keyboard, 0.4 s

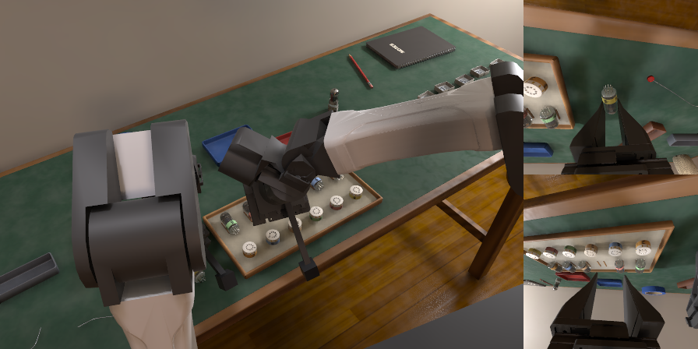R 4 611 518, -16 76 62, -96 3 -28, 44. L -143 664 451, -19 96 19, -71 0 -70, 21. Camera 686, -2 70 71, 100 3 0

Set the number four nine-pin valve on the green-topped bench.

R> a1 f21 s7 L> f8 w2 x4
